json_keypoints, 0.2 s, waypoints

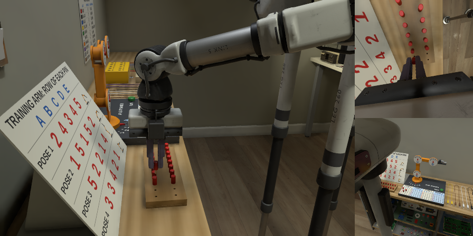R 589 217 83, 1 0 -100, -100 0 -1, 10. Camera 610 815 430, -11 -92 -37, -99 11 1
{"arm": {"points": [588.1, 217.7, 202.9, 604.1, 217.3, 83.0, 574.4, 217.3, 82.7]}}

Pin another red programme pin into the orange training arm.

{"arm": {"points": [581.2, 168.2, 208.9, 592.1, 167.7, 88.9, 572.1, 167.7, 88.8]}}
